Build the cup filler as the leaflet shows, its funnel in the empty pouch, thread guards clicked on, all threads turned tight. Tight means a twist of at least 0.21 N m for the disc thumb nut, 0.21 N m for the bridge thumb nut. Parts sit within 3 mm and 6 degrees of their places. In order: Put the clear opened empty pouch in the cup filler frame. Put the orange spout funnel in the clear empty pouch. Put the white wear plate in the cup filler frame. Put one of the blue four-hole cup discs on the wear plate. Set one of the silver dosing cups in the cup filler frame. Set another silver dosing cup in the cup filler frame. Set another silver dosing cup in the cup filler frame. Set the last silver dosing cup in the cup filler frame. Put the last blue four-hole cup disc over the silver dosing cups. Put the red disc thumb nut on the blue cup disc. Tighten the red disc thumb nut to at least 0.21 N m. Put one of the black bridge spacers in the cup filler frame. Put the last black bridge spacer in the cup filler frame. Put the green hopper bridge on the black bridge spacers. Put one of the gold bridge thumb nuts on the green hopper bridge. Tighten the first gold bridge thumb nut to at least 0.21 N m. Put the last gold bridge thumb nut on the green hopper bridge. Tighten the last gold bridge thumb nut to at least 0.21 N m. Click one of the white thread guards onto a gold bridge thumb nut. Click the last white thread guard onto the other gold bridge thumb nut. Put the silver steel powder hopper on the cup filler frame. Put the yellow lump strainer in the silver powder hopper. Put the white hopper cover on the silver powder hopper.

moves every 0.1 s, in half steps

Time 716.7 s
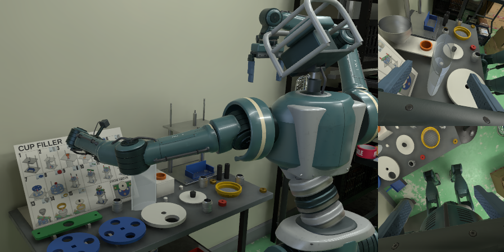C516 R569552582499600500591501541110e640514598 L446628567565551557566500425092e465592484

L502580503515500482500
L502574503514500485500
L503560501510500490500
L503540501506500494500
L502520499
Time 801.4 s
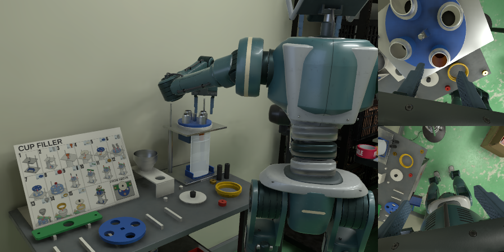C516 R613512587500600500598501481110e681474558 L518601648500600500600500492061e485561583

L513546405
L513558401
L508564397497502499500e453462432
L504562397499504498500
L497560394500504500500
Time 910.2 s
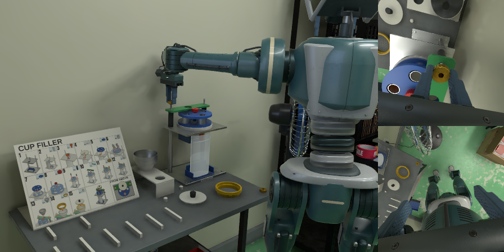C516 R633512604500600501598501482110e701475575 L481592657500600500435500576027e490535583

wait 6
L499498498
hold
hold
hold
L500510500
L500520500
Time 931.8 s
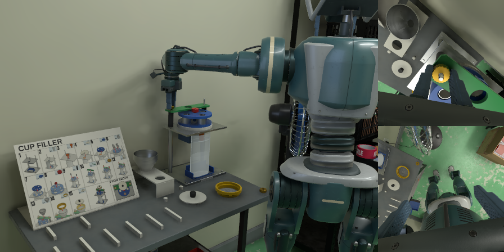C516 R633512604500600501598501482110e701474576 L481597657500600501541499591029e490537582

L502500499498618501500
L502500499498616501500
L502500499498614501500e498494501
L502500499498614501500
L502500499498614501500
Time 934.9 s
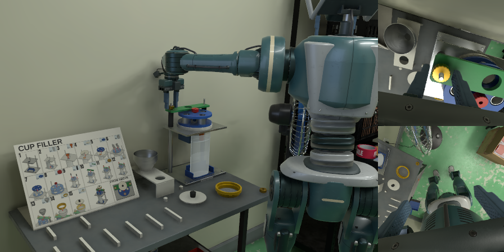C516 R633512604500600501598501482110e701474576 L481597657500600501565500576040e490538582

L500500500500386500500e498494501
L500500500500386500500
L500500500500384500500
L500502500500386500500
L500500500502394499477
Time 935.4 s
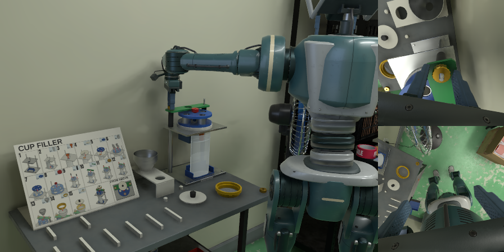C516 R633512604500600501598501482110e701473576 L481597657500600500465500594040e490537582

L500500500502434499500
L500500500500476500500
hold
L502500499498508501500
L502500499498548501500
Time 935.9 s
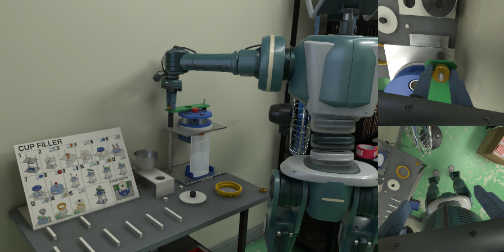C516 R633512604500600501598501482110e701473576 L481597657499600501453499588029e490537582

L502500499500592500500
L502500499500612500500
L502500499498614501500
L502500499498614501500
L502500499498614501500
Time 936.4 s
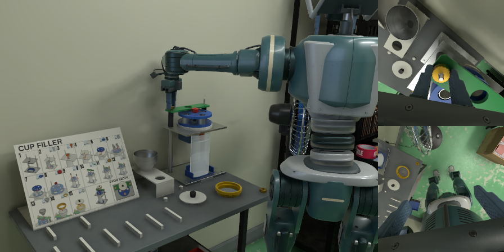C516 R633512604500600501598501482110e701473576 L481597657499600501552499585029e490538582

L502500499498614501500
L502498499498614501500
Re500502500 L502498499498614501500e501494502
L502498499498616501500
L502498499498616501500
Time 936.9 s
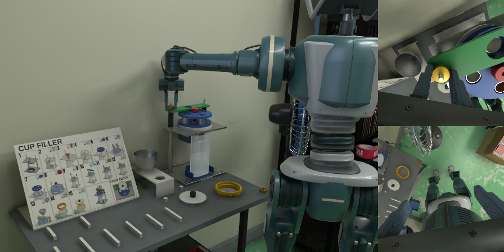C516 R633512604500600500598500482110e701473576 L481597657500600501600500494029e490537582

L502498499498616501500
L502498499498614501500
L502498499499614503500
L502498499499616503500
L502498499500616500500
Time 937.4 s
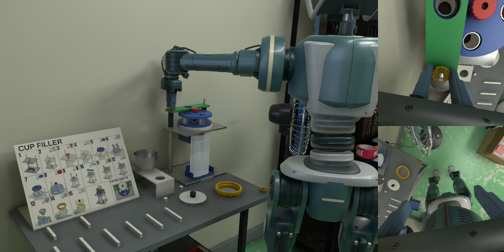C516 R633512604500600500598500482110e701473576 L481597657500600500542500409029e490537582

L502498499500614500500
L502498499500606500511
L502498499500566500500
L500498500500524500500
hold
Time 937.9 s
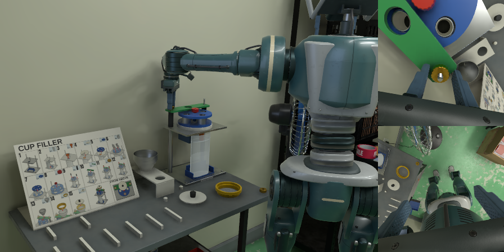C516 R633512604500600501598501482110e701473576 L481597657500600500481500402040e490538582

hold
hold
hold
L500500500500452500500
L500500500500404500500
L500500500500388500500
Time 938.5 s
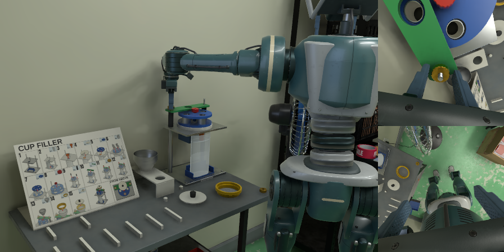C516 R633512604500600501598501482110e701473576 L481597657500600500516500401040e490538582

L500500500500386500500
L500500500500384500500
L500500500500384500500
L500502500500386500500
L500502500500386500500
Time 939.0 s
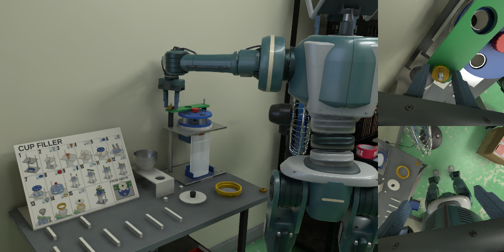C516 R633512604500600501598501482110e701473576 L481597657500600500591500458040e490538582

L500500500500386500500
L500498500500386500500
L500500500502384499500
L500500500502384499500
L500500500500384500500
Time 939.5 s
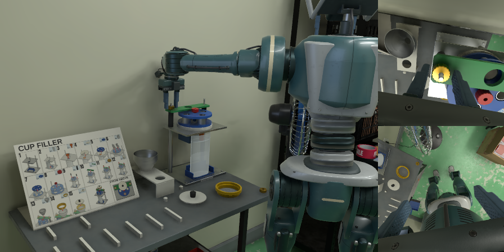C516 R633512604500600501598501482110e701473576 L481597657500600501573500568040e490538582

L500500500500384500500
L500500500500386500500e497492499
L500500500500386500500
L500500500500384500500
L500500500500394500477
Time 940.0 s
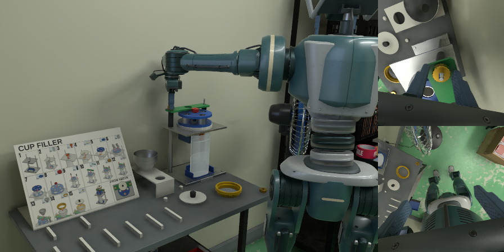C516 R633512604500600501598501482110e701473576 L481597657500600500474500597040e490538582

L500500500500432500500
hold
hold
L502500499500508500500
L502500499500546500500
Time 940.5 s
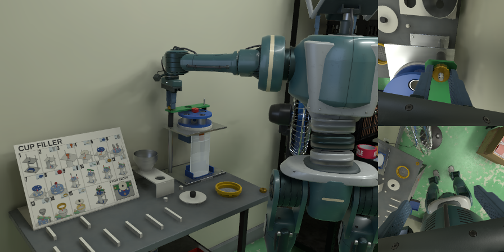C516 R633512604500600501598501482110e701473576 L481597657500600500449500586028e490538582

L502500499500590500500
L502500499500610500500
L502500499500614500500
L502500499500614500500
L502500499498614501500
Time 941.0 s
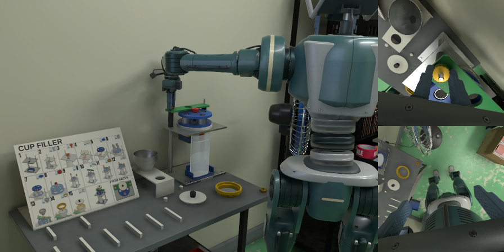C516 R633512604500600500598501482110e701473576 L481597657500600501539499592027e490538582

L502500499498616501500
L502500499498616501500
L502500499498614501500
L502500499498614501500
L502500499498614501500
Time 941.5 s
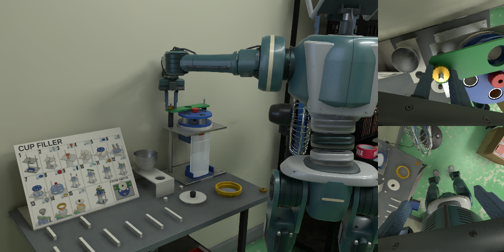C516 R633512604500600501598501482110e701473576 L481597657500600501599500510027e490538582

L502500499499614503500
L502500499499614503500
L502500499499612503500e498494501
L502500499499614503500
L502500499500608500500
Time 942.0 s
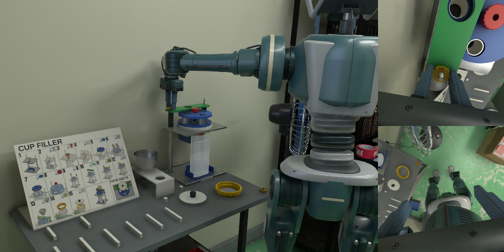C516 R633512604500600501598501482110e701473576 L481597657499600500560501420027e490538582

L502500499500572500500
L502500499500530500500
hold
L502500499
L502500499500504500512
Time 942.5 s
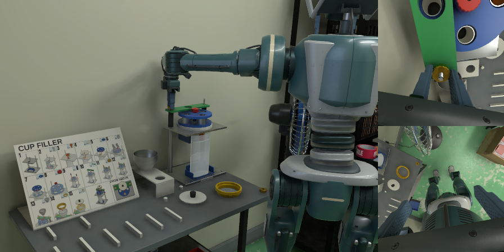C516 R633512604500600500598501482110e701473576 L481597657500600501533501406029e490538582

hold
hold
hold
hold
hold
hold
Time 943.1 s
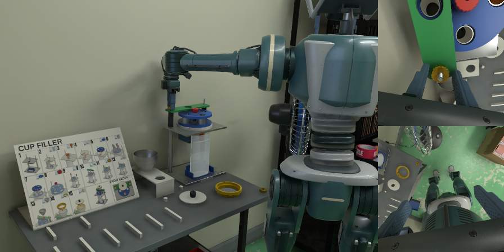C516 R633512604500600501598501482110e701473576 L481597657500600501532501405041e490538582

L500478500
L502460499500498500505
L515456494500496500500
L533466486
L563480474500498500500
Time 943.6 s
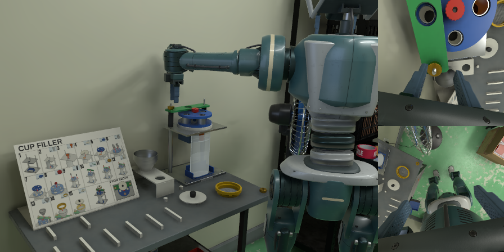C516 R633512604500600500598501482110e701473576 L486589655500600501533501406046e489536580

L591494465500496500500
L607506458500494500500
L615516456500494500500
L615528456499492498500
L613538457499490498500
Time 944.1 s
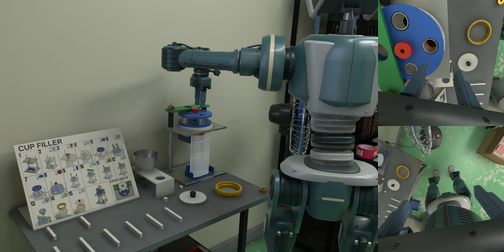C516 R633512604500600500598501482110e701473576 L515592644499600501539502408046e487533574

L610552459499488498500
L607564462499486498500
L599572465499486498500
L593582466499484498500e513530543
L585588468499482498500
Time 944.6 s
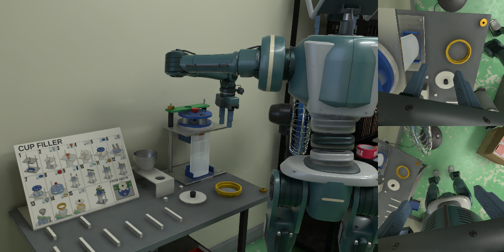C516 R633512604500600501598500482110e701473576 L543612634499600501551501414046e490540581

L580592471500480500500
L575598469500480500500
L574598472501480497500
L571600471501480497500
L568600471500482500500
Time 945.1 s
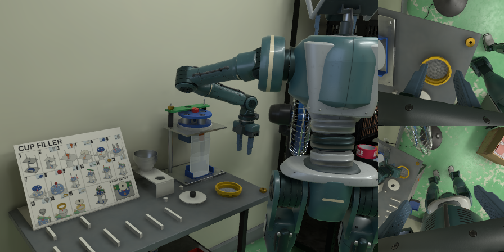C516 R633512604500600501598501482110e701473576 L563639626499600501566501425046e499555595

L568600471500482500500
L570600470500484500500e560574528
L567592472500486500500e560568521
L559580474502490499500e555560512
L545560477502494499500
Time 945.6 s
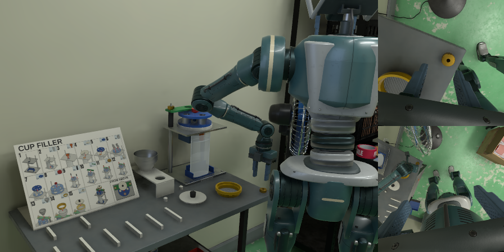C516 R633512604500600501598501482110e701473576 L581664618499600501575501434046e515574602

L527536487
L515518494499498498500
hold
L500500500500500500500
hold
L500502500
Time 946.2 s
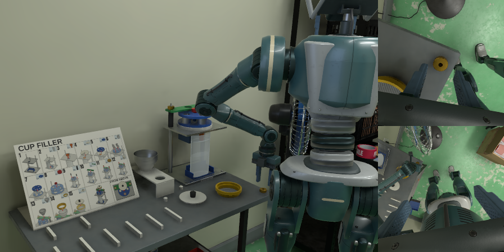C516 R633512604500600501598501482110e701473576 L583668617499600501576501435046e519578602

L498512501
L498526501
L498534501
L500534500
L500528500
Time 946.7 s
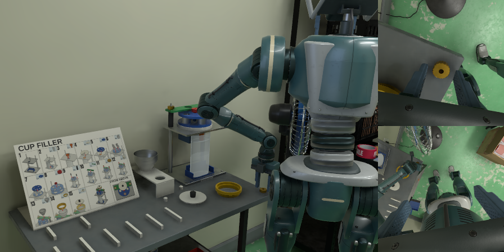C516 R633512604500600501598501482110e701473576 L583675617499600500576501435046e521581601

L501522502
L498512501
L500504500
hold
L500500500500500500460
L500500500500500500460
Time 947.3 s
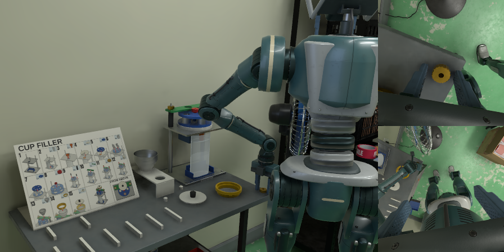C516 R633512604500600501598501482110e701473576 L583678617499600501576501435043e522582601

L500500500500500500460
L500500500500500500465
hold
hold
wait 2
L498482501
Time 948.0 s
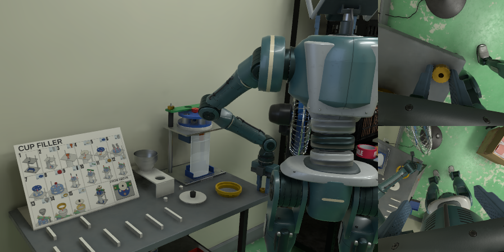C516 R633512604500600501598501482110e701473576 L583677617499600500576501435029e522582601

L495462503
L481444511500498500500
L465432520
L454416537500494500500
L453406547500488500500e454434503
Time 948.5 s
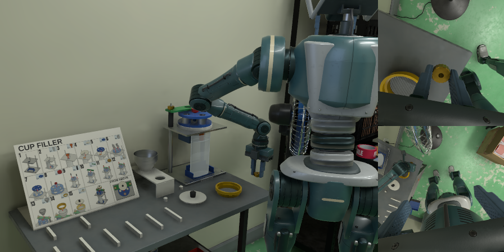C516 R633512604500600501598501482110e701473576 L575659623499600501578501437029e513573600

L454398556500484500500
L455398560498478501500
L456402561498472501500
L457402563500466500500
L456404564500458500500
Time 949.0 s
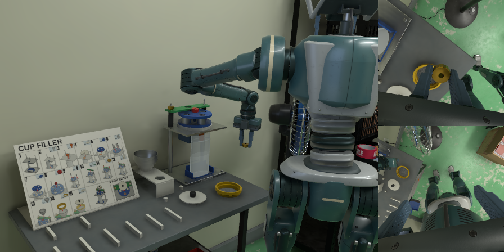C516 R633512604500600500598501482110e701473576 L563631640499600500592501460029e503557600

L451404569500450500500
L451410571500444500500
L448414575500438500500
L444416575501432502500
L440422577501430502500
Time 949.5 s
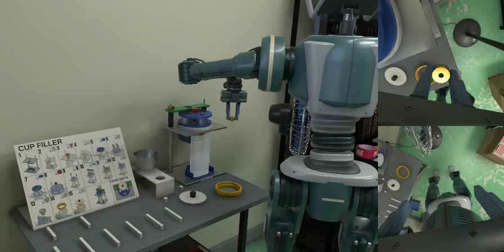C516 R633512604500600501598501482110e701473576 L549606659500600500599500517029e501549600

L436430577500428500500e509474520
L433438577500430500500
L425444579501432502500
L424454577501438502500
L429466570501450502500
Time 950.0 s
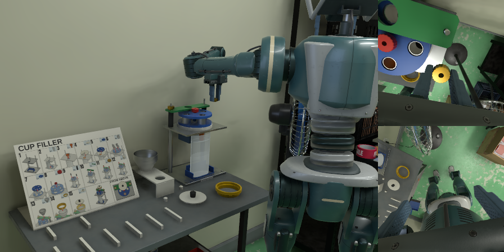C516 R633512604500600501598501482110e701474576 L529591680501600499570500572029e507544608

L437478559501464502500
L451488544501478502500
L467492530501488502500
L484498516
L494500506
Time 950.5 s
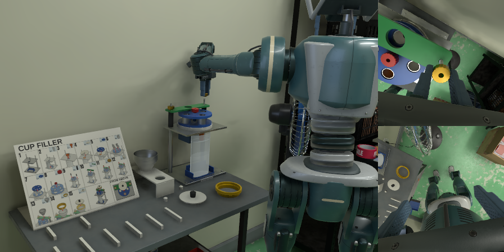C516 R633512604500600501598501482110e701474576 L520588689500600499557501582029e513542615

L498500501501500502500
hold
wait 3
L500502500
hold
hold
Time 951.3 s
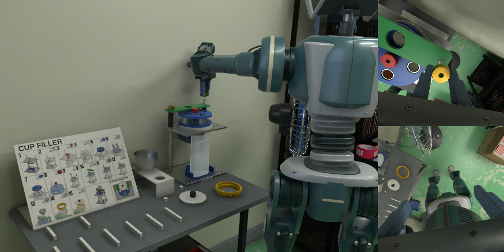C516 R633512604500600501598501482110e701474576 L519589689500600500557501582029e513542615

hold
L500508500
L500516500501500497500
L500520500
L497516499500500500500
L500510500
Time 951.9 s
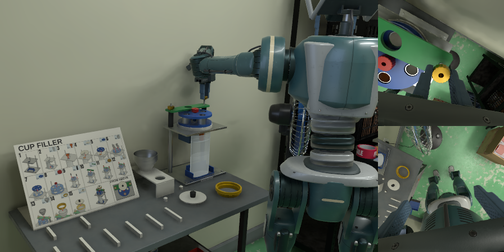C516 R633512604500600501598501482110e701474576 L519592689501600500557500582029e513543614

hold
hold
hold
L500508500
L500520500
L500522500
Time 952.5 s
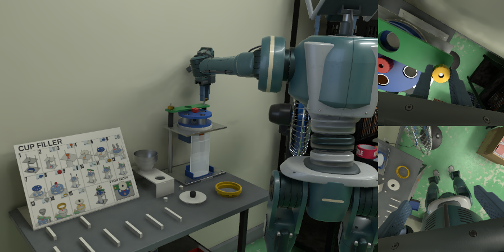C516 R633512604500600501598501482110e701474576 L519595689500600500557500582029e513544614

L500518500
L500510500
hold
hold
L500504500500542500500
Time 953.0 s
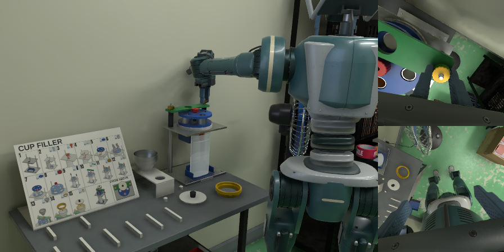C516 R633512604500600501598501482110e701474576 L519597689500600500557500582029e513545614

L500504500500586500500
L500504500500602500500e497492499
L500504500500604500500
L500504500500604500500
L500504500500602500500
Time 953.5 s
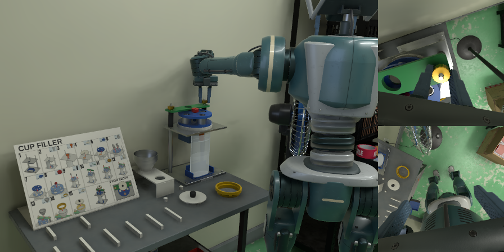C516 R633512604500600501598501482110e701474576 L519597689500600500600500507029e513544614

L500504500499604498500
L500504500499604498500
L501504502500604500500
L502504499500604500500e498494501
L502504499500604500500
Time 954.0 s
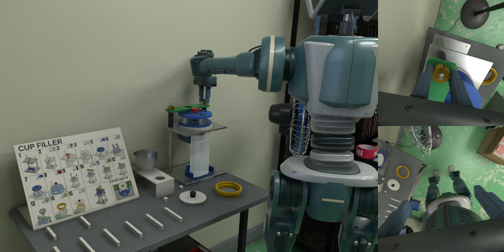C516 R633512603500600501598501482110e701473576 L519597689500600500562500421029e513544614

L502504499500602500500
L502504499500604500500
L502504499500598500511
L502504499500560500500
L502504499500522500500
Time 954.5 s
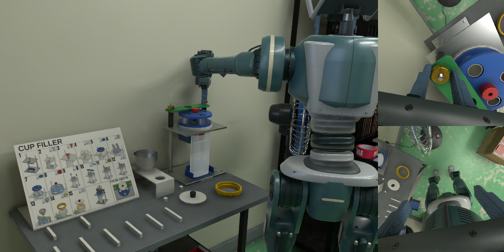C516 R633512604500600501598501482110e701473576 L519598689500600500484500401038e513544614

hold
hold
hold
hold
L500500500500492500500
L500500500500454500500
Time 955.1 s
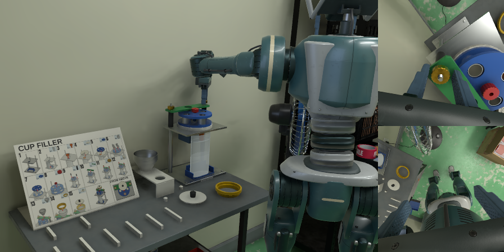C516 R633512604500600501598501482110e701473576 L519598689500600500489500401040e513544614

L500500500500414500500e499498498
L501500502500396500500
L500500500500390500500
L500500500500390500500
L498500501500390500500e501498502
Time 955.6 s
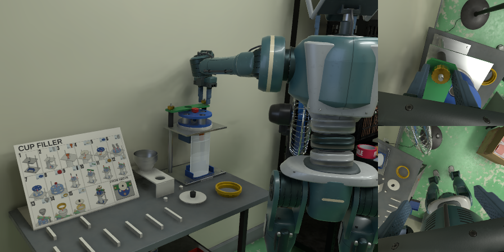C516 R633512604500600501598501482110e701473576 L519598689500600500577500436040e513544614

L500500500500392500500
L500500500500392500500
L500500500500390500500
L500500500500390500500
L500500500500392500500e500496500
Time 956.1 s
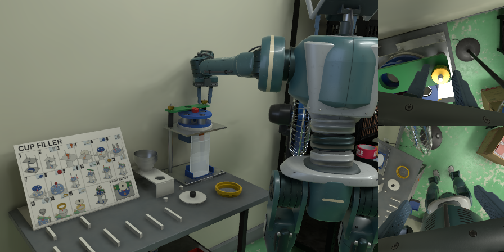C516 R633512604500600501598501482110e701474576 L519598689500600500594500533040e513545614

L500500500500392500500
L500500500502392499500
L499502498502390499500
L499500498500392500500
L500500500500392500500
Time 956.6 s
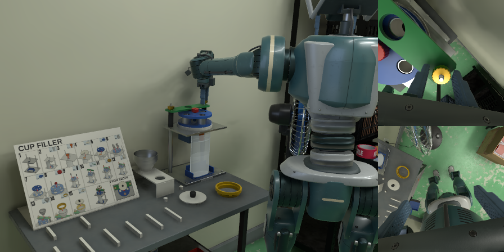C516 R633512604500600501598501482110e701473576 L519598689500600500521500598040e513546614

L501500502500392500500e503502501
L500500500500392500500
L500500500500392500500
L500500500500398500477e500500500
L501500502502436499500
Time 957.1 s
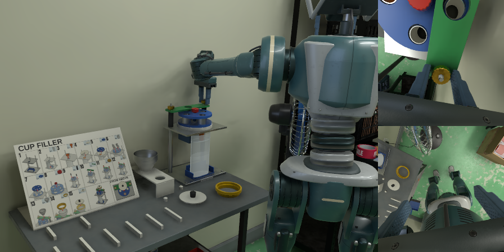C516 R633512604500600500598501481110e701474576 L519598689500600500432500573032e514546614

L500498500502476499500
L500500500
L500500500500508500500
L500500500500546500500
L500500500500588500500
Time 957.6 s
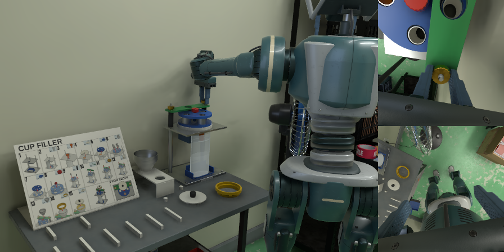C516 R633512604500600501598501482110e701474576 L519598689500600500447500585028e513546614

L500500500500606500500
L500500500500608500500
L500500500500610500500e499490503
L500500500500608500500
L500500500501608502500
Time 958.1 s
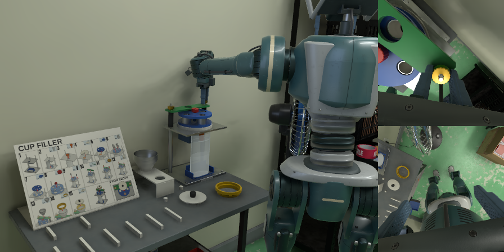C516 R633512604500600501598501482110e701473576 L519598689501600500545500589028e513545614

L500500500501610502500
L500500500500610500500
L500500500500610500500
L500500500500608500500
L500500500500610500500e499492503
